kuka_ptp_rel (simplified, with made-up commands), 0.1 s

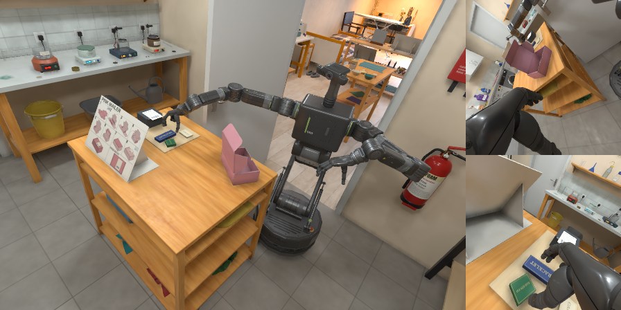R joints 121 80 -115 64 56 -72 86, 451 -770 964, 23 -8 -97, -5 -100 7, 74, tips 15 2 125, 24 91 126, 7 91 125, -10 40 66, -21 39 60. L joints 91 55 -63 113 105 -72 -35, 439 140 1023, 26 -2 -97, -1 100 -2, 96, tips 15 12 123, 21 -105 124, 4 -106 125, -12 -107 122, -28 -103 103. Torso joints 230. Base. Camera 1514 59 1807, -74 -29 -60, -44 89 11

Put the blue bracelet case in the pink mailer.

R: PTP_REL {A1 -2.49, A2 -1.77, A3 0.36, A4 -5.65, A5 2.94, A6 2.16, A7 -1.02}
L: GRIP(95.5)
